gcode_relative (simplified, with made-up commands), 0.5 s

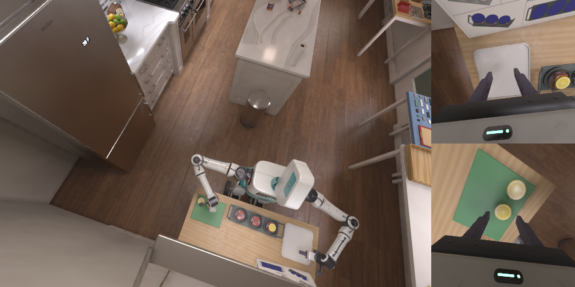R 273 -363 147, 0 0 -100, -94 -34 0, 76. L 410 398 212, -1 0 -100, -1 -100 0, 62. Base. Camera 397 -417 1704, -38 -4 -92, -28 96 8

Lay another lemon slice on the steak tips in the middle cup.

T1 G91 G1 X1.1 Y-0.3 Z-49.0
